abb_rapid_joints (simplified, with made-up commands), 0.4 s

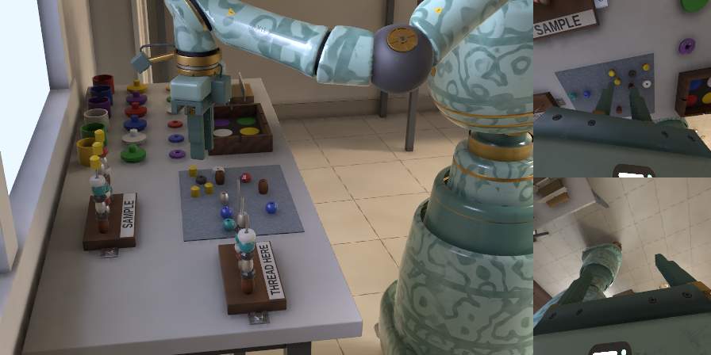R joints 1 120 20 136 -88 90 -157, 334 -307 276, 0 0 -100, 0 -100 0, 110. L joints 62 35 -41 75 100 -129 52, 578 318 76, 0 0 -100, -29 -96 0, 28. Torso joints 283. Camera 501 1329 520, -2 -90 -44, -100 2 -1
T_ROB_R: MoveAbsJ [1.5,120.3,20.2,135.7,-88.1,90.4,-156.9], v10, fine, tool0;
T_ROB_R: g_MoveTo 110.0;
T_ROB_L: MoveAbsJ [62.3,35.1,-41.5,75.0,100.1,-128.9,51.7], v10, fine, tool0;
T_ROB_L: g_MoveTo 28.0;
Set_torso [282.6];

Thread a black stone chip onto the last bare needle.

T_ROB_L: MoveAbsJ [60.5,30.7,-42.2,71.3,92.8,-123.0,47.4], v150, fine, tool0;
